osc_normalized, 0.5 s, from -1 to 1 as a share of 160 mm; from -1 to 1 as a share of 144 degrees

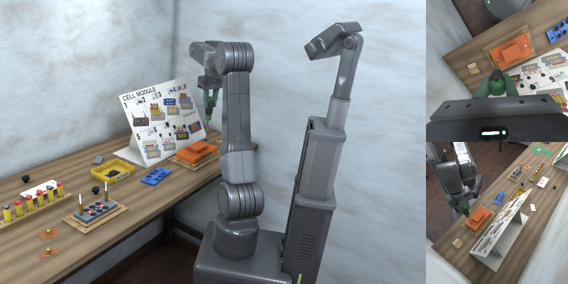R 257 -494 1044, 0 0 -100, 72 69 0, 31. Base. Camera 15 1059 1587, 12 -90 -41, -98 -17 8

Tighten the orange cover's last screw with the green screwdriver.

[0.017, 0.000, 0.004, -0.001, 0.001, 0.426, 0.61, 0.000, 0.000, 0.000]
